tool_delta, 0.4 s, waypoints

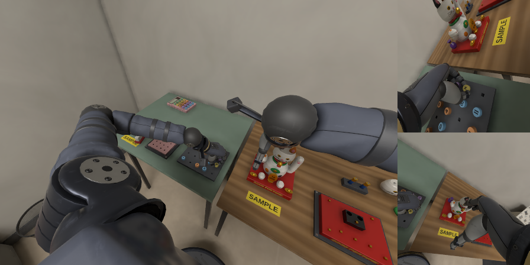R 195 331 258, 0 100 0, 67 0 74, 96, tips 15 -12 123, 21 106 124, 4 106 125, -13 107 122, -28 104 102. L 84 567 378, 2 100 1, -97 2 -24, 4, tips 15 -34 124, 16 -61 125, 7 -44 72, -10 -40 64, -21 -39 57. Base. Camera 601, 0 69 72, 100 0 0

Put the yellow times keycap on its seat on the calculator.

R501500500 L479517477500500500496t501487495i502513495m500500495r500500495l501500498 B500500500
